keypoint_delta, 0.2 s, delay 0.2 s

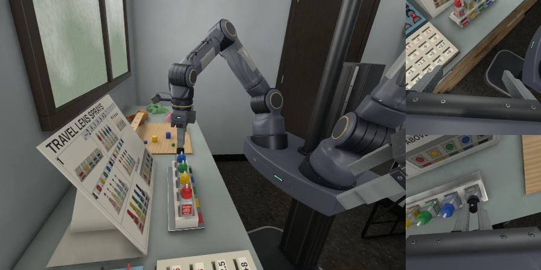R -59 287 638, 0 100 0, 8 0 100, 14. L 254 177 276, -45 81 38, 64 0 77, 110. Base. Camera 410, 2 37 93, 100 -6 0

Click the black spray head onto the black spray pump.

R501496499500500508499500494 L501499500499501500499501500 B500500500
